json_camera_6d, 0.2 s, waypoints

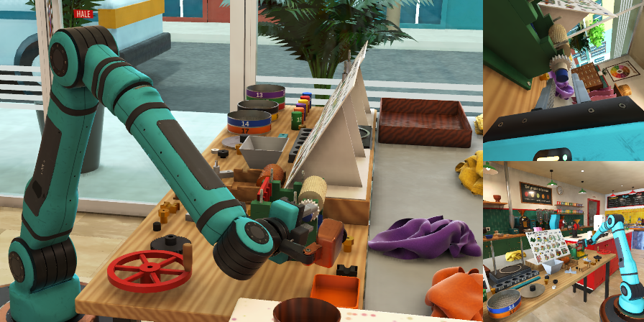R 131 112 1410, 57 -17 80, 18 -93 -33, 32. Base. Camera 1414, 1 -96 -30
{"arm": {"position": [0.131, 0.112, 1.410], "rotation": [-0.801, -0.332, 0.499, 0.181, -0.928, -0.326], "gripper": 0.032}, "base": [0.000, 0.000, 0.000]}

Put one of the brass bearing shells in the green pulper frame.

{"arm": {"position": [0.131, 0.112, 1.410], "rotation": [-0.806, -0.323, 0.495, 0.181, -0.932, -0.313], "gripper": 0.032}, "base": [0.000, 0.000, 0.001]}
